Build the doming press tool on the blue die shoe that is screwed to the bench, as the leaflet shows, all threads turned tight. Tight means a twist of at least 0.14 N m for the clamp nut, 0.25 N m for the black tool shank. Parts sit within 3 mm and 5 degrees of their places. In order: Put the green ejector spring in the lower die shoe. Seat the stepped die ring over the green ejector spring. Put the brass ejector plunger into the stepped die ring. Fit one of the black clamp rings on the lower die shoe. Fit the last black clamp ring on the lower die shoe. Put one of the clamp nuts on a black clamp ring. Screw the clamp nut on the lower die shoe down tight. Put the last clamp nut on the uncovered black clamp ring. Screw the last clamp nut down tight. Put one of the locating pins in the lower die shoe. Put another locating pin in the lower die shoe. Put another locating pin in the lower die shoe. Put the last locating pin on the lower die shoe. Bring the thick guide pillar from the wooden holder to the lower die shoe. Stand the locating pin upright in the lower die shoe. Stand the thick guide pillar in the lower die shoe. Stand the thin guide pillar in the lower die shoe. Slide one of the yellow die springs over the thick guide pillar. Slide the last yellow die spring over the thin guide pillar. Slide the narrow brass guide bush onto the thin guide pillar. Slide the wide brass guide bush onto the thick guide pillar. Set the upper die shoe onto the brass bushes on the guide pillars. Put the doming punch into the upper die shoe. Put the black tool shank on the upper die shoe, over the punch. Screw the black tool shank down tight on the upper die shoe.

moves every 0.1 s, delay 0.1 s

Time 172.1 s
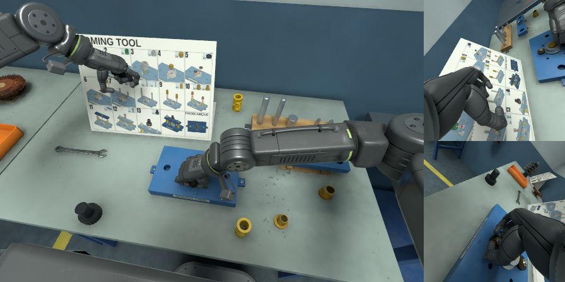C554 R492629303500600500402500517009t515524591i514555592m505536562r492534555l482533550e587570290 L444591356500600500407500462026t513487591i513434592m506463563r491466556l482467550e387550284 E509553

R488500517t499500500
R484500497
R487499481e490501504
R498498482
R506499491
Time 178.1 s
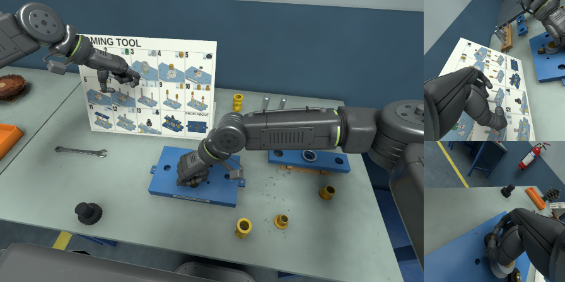C554 R490629305500600500402500479003t515527590i516548591m505537559r492534553l483533548e582566293 L444592356500600500407500462026t513487591i513434592m506463563r491466556l482467550e387550284 E509553

R501499499500506500500r500500498
R501500499500513500500i504478483m500500497r500500498l500500498
R501500499500520500500
R501500499500523500500t504523485i505478482m500500498r500500498l500500498e504489500
R501500499500525500500
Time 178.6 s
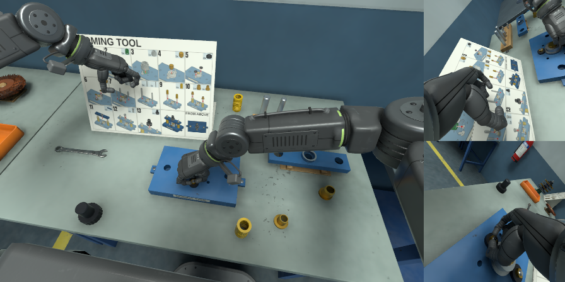C554 R491629305500600500400500494002t513527591i516548592m506537555r492534551l483533545e583564293 L444592356500600500407500462026t513487591i513434592m506463563r491466556l482467550e387550284 E509553

R501500499500525500500m500501498r500500498l500501499
R502500500500525500500
R502500500500525500500
R502500500500526500500
R502500500500526500500t509523484i505478482r500501499l500501499e502518496
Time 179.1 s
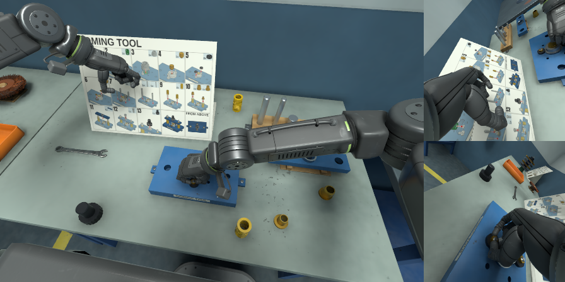C554 R491629305501600500404500527003t509528591i516548592m506538553r492534548l482534544e585564293 L444592356500600500407500462026t513487591i513434592m506463563r491466556l482467550e388550284 E509553

R502500501500522501500
hold
hold
R502500501500503500500r499501499l500501500
hold
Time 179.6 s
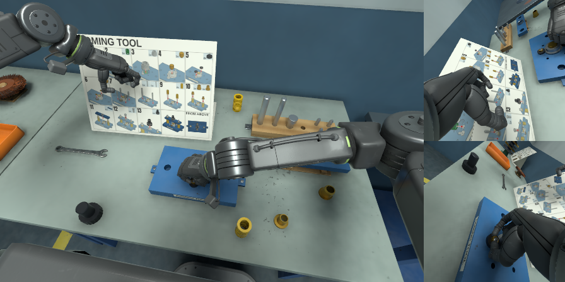C554 R491629305500600500412500548002t509528591i516548593m506538553r492535548l482535543e585570292 L444592356500600500407500462026t513487591i513434592m506463563r491466556l482467550e388550284 E509553

hold
hold
R503500502500499500500t509518489i503483487
R503500502500498500500t503507497i501493497
R502500502500497500500t500499500i500501500
R502500501500494500500
